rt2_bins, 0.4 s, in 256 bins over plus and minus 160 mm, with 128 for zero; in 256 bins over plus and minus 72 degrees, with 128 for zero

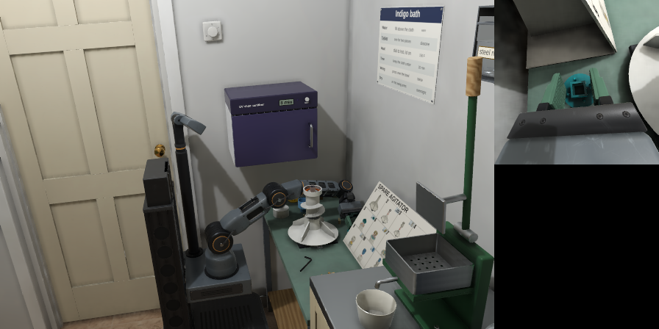R 663 -77 37, -1 -84 -54, -100 1 1, 42. Base. Camera 8 -1577 963, 12 93 -36, 99 -15 -6

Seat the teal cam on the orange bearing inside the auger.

0 128 128 128 128 128 128 209 128 128 128
